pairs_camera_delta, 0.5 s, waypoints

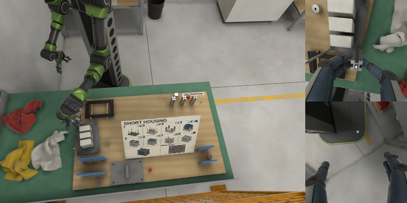R -728 -299 1619, -7 41 91, -41 82 -40, 126, tips 0 -75 146, 12 74 147, -12 74 147. L -454 116 1126, -2 42 91, -98 17 -10, 18, tips 0 19 144, 12 -16 146, -12 -16 146. Base. Camera 2075, 7 -41 -91

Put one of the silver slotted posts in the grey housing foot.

R: position x=+0 y=+0 z=+0 rotation rx=+0.0 ry=-0.1 rz=+0.0 thumb thumb_x=+0 thumb_y=+0 thumb_z=+0 index index_x=+0 index_y=+0 index_z=+0 middle middle_x=+0 middle_y=+0 middle_z=+0 | L: position x=-2 y=+2 z=+9 rotation rx=+1.4 ry=-2.5 rz=+1.2 grip=-14 thumb thumb_x=+0 thumb_y=-13 thumb_z=-5 index index_x=+0 index_y=+12 index_z=-4 middle middle_x=+0 middle_y=+11 middle_z=-4 | base forward=+0 left=+0 turn_left=+0.0
